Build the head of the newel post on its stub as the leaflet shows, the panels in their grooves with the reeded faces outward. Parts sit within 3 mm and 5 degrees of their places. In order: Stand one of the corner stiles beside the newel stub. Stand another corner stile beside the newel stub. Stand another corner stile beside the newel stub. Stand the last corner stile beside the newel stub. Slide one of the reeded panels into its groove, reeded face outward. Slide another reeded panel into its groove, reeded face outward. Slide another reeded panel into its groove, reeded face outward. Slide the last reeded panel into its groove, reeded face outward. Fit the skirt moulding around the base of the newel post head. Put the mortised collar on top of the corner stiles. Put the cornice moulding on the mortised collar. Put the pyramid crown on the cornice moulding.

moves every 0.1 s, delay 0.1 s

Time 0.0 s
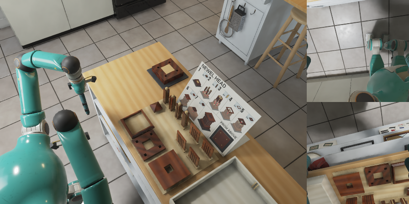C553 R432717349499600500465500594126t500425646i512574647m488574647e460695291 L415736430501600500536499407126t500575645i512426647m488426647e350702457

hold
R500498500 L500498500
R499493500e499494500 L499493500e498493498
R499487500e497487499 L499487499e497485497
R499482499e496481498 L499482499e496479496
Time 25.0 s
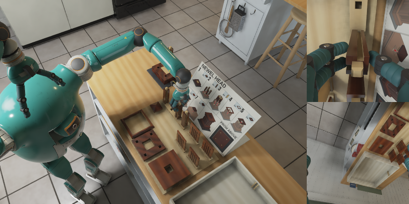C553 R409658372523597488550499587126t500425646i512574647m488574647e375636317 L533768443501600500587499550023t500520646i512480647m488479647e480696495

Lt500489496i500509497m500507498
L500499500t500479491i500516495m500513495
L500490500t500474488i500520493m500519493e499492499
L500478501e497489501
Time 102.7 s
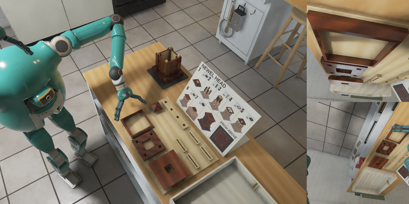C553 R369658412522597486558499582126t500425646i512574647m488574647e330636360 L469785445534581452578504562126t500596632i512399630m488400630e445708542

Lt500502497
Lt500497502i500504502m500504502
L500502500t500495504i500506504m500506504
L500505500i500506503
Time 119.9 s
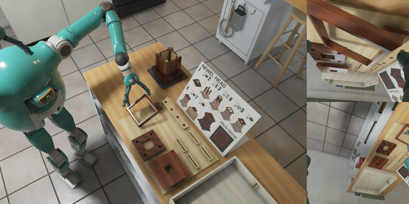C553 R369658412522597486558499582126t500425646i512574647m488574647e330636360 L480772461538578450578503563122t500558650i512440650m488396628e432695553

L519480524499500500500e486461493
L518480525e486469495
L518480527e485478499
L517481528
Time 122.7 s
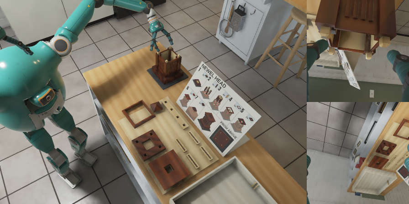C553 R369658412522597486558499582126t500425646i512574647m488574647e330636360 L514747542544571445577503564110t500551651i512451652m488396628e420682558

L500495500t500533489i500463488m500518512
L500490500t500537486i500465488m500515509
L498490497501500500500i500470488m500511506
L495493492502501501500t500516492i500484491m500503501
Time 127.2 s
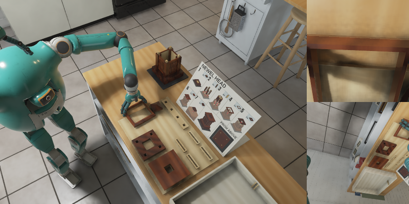C553 R369658412522597486558499582126t500425646i512574647m488574647e329636360 L470795459501600500583499556126t500577644i512424646m488424645e449728531

hold
L501501500t500485505i500510503m500511504
Lt500499500i500499500m500499500
Lt500501499i500498499m500498499
Lt500503499i500498499m500498499
Lt500504498i500497498m500497498
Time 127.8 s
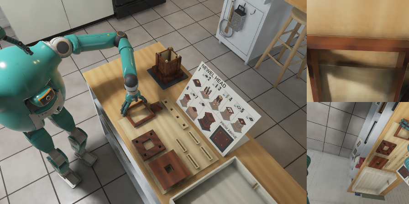C553 R369658412522597486558499582126t500425646i512574647m488574647e329636360 L470795459501600500583499556126t500579644i512422645m488422645e449728531

Lt500506497i500495497m500495497
Lt500503497m500496497
Lt500501499i500498499m500499499
hold
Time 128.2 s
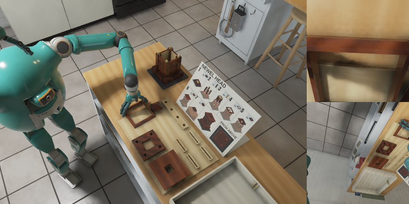C553 R369658412522597486558499582126t500425646i512574647m488574647e329636360 L470795459501600500583499556126t500584641i512418642m488418642e449728531

Li500501500
L500501500
L499502500
L499502501
L499502501
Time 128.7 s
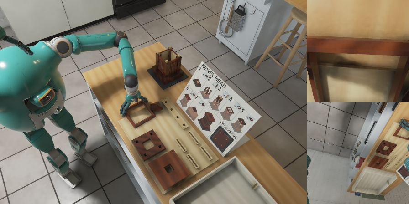C553 R369658412522597486558499582126t500425646i512574647m488574647e329636360 L470796459501600500583499556126t500583641i512418642m488418642e449729531

L500502501
hold
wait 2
Lt500494503i500504502m500504503
hold
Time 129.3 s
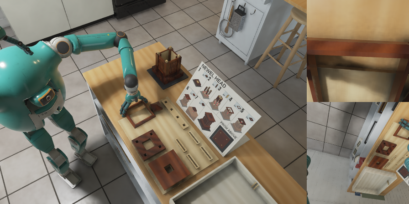C553 R369658412522597486558499582126t500425646i512574647m488574647e329636360 L470796460501600500583499556126t500583641i512418642m488418642e449729531

Li500503502m500505503
Lt500502499i500499500m500507503
Lt500493503i500505502m500509503
Lt500481507i500513505m500516506
Lt500470508i500521506m500522506
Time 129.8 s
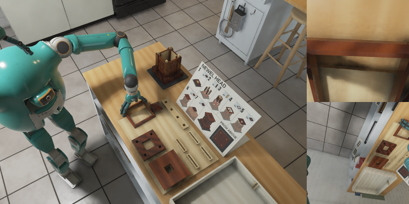C553 R369658412522597486558499582126t500425646i512574647m488574647e329636360 L470796459501600500583499556126t500580643i512422644m488423645e449729531

Lt500472508i500518506
Lt500471508i500519506m500523507
Lm500523507
Li500520506
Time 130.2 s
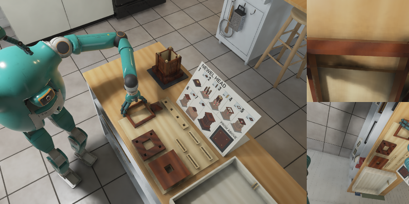C553 R369658412522597486558499582126t500425646i512574647m488574647e329636360 L470796460501600500583499556126t500578644i512423644m488423645e449729531

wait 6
L500499500
L499493500
L500486500
L501475500
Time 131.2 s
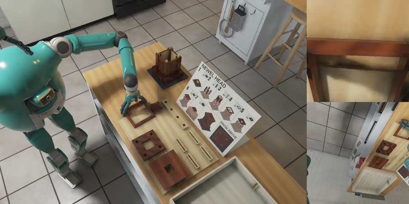C553 R369658412522597486558499582126t500425646i512574647m488574647e329636360 L469795460501600500583499556126t500578644i512423644m488423645e449728531

L500467501
L502462504
L505461510
L508462515
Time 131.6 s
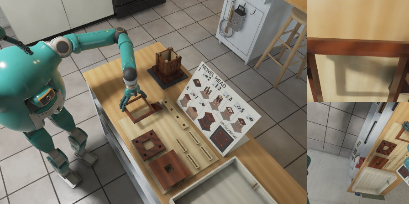C553 R369658412522597486558499582126t500425646i512574647m488574647e329636360 L470782460501600500583499556126t500578644i512423644m488423645e450722532

L511464520501501500500
L514468525
L515472528
L516475530500500501500
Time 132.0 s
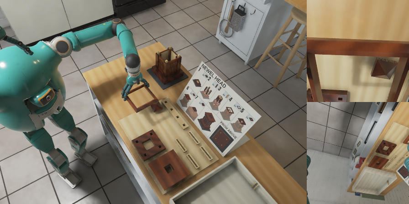C553 R369658412522597486558499582126t500425646i512574647m488574647e329636360 L475766469501600500583499555126t500578644i512423644m488423645e447711538

L518478532
L518481533
L519482533501501500500
L519483534
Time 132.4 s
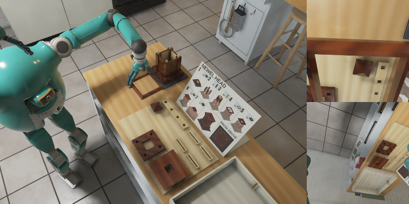C553 R369658412522597486558499582126t500425646i512574647m488574647e329636360 L482756483500600500583500555126t500578644i512423644m488423645e441702545

L519485535
L520487535
L520488535
L520489536501501499500
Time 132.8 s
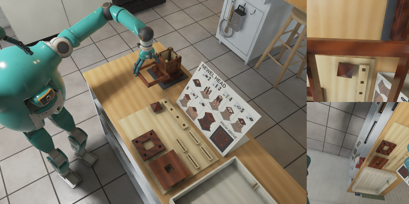C553 R369658412522597486558499582126t500425646i512574647m488574647e329636360 L490749498500600501584499554126t500578644i512423644m488423645e436695549

L520491537t500472507i500521507
L520492537
L521493537
L521494537501501500500
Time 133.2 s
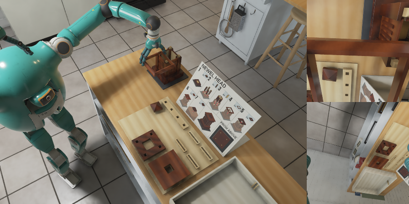C553 R369658412522597486558499582126t500425646i512574647m488574647e329636360 L499745514500600502584499554126t500578644i512423644m488423645e434691550

L521496537
L521498535
L520500534
L517504530
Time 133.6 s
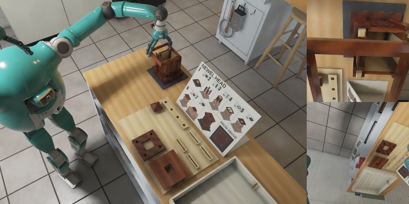C553 R369658412522597486558499582126t500425646i512574647m488574647e329636360 L508743531500600502585499553126t500578644i512423645m488423645e437695549

L513507524
L508511514
L503512505
L501509501
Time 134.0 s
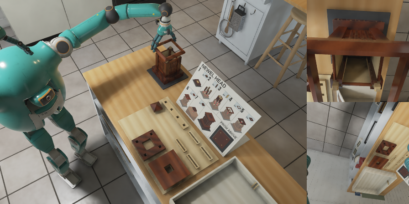C553 R369658412522597486558499582126t500425646i512574647m488574647e329636360 L513747541500600503585499553126t500578644i512423645m488423645e440699546

hold
hold
hold
L500502499499501499500
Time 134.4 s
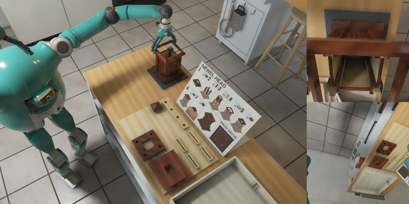C553 R369658412522597486558499582126t500425646i512574647m488574647e329636360 L514749541500600503585498553126t500578644i512423645m488423645e440700546

L499505498498501499500
L499507499
L500507499
L500508499
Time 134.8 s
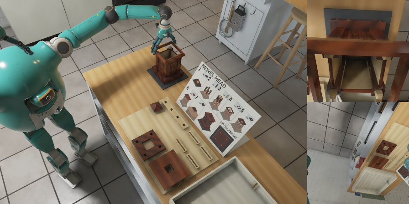C553 R369658412522597486558499582126t500425646i512574647m488574647e329636360 L514751541501600502585498552126t500578644i512423645m488423645e439700547

L500508500
L500508500
L500508500
L500508500
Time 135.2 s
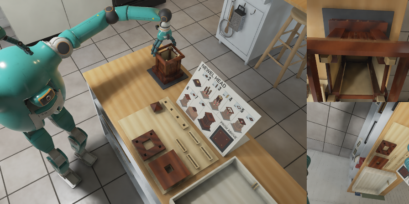C553 R369658412522597486558499582126t500425646i512574647m488574647e329636360 L514755541501600501585499552126t500578644i512423645m488423645e439701548

L500508500
hold
Lt500473507i500523506
hold
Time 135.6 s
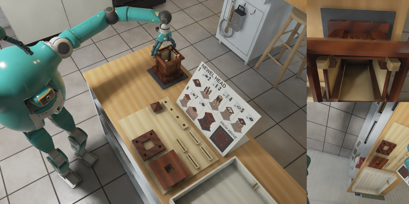C553 R369658412522597486558499582126t500425646i512574647m488574647e329636360 L514758541501600502585499552126t500578644i512423645m488423645e439701548

hold
hold
L501504500499500500500
L501507501
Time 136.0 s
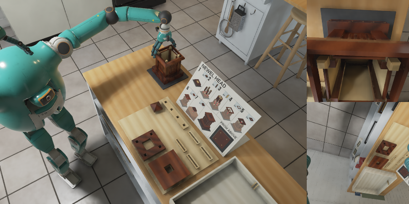C553 R369658412522597486558499582126t500425646i512574647m488574647e329636360 L514757541501600501585498552126t500578643i512424645m488424645e439701548

L501509501
L501507501499499499500
hold
L500501500i500521506m500521506
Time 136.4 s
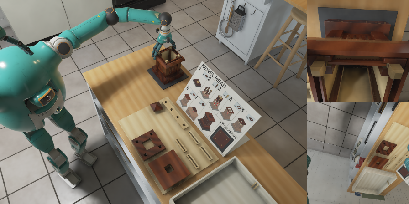C553 R369658412522597486558499582126t500425646i512574647m488574647e329636360 L514761541501600500585499553126t500579643i512424645m488424645e439703548

hold
hold
Lm500494497
Lm500483490
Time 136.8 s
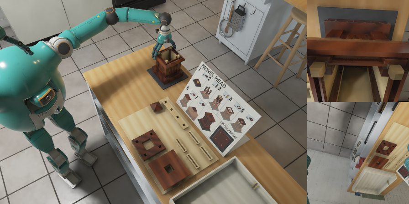C553 R369658412522597486558499582126t500425646i512574647m488574647e329636360 L514761541502600500585499553126t500578643i512424645m488423645e439703548

Lm500483490
Lt500477506i500528508m500483489
Lt500479505i500530509m500486490
hold
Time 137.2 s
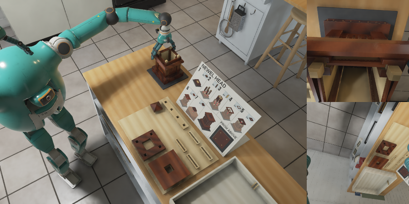C553 R369658412522597486558499582126t500425646i512574647m488574647e329636360 L514761541502600500585499553126t500574645i512420643m488404634e439703548

hold
hold
hold
L501499500499500499500
L501499501498500497500
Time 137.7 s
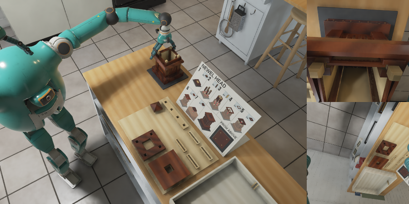C553 R369658412522597486558499582126t500425646i512574647m488574647e329636360 L514761541502600500585499553126t500574645i512420643m488397628e439703548

L500499501494501495500
L499499501490501494500
L499499502487500494500
L499499502486500494500
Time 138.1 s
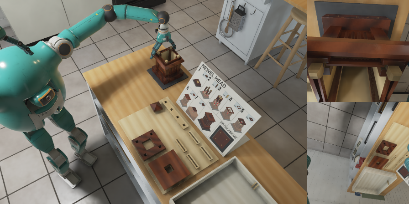C553 R369658412522597486558499582126t500425646i512574647m488574647e329636360 L514761541508599492585497552126t500574645i512420643m488397628e435699551

L499500501485500493500
L499500501485500493500
L499499502485500493500
L499499502485500492500
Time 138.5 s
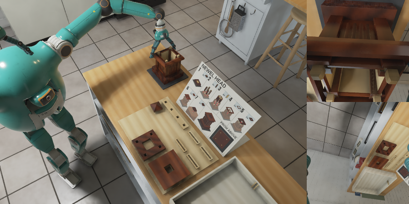C553 R369658412522597486558499582126t500425646i512574647m488574647e329636360 L514761542518594471585500553126t500574645i512420643m488397628e431691553

L499500502486500493500
L500500502487500494500
L500500501488500495500
L499500501491500495500
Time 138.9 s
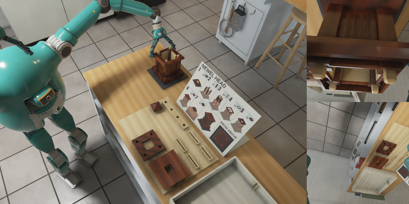C553 R369658412522597486558499582126t500425646i512574647m488574647e329636360 L514760542527584453585501552126t500574645i512420643m488397628e429688553

L500499500495500497500
hold
hold
hold
